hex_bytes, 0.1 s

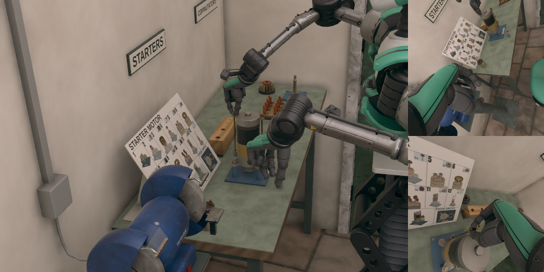R 62 715 1659, -1 100 0, -52 0 85, 0, tips 11 36 124, 18 55 125, 7 45 62, -10 43 56, -22 42 51. L 123 613 1045, 0 100 1, 38 1 -92, 24, tips 15 -27 124, 23 -67 125, 6 -66 125, -10 -41 66, -21 -39 60. Base. Camera 956, -2 44 90, 100 5 0

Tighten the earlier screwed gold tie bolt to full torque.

8028078057FA8067B8FFF7DD7C580E7FA83080E800800800800800800800800800800800800800800800BE8800800800800800800800800800800800800800800800800800800
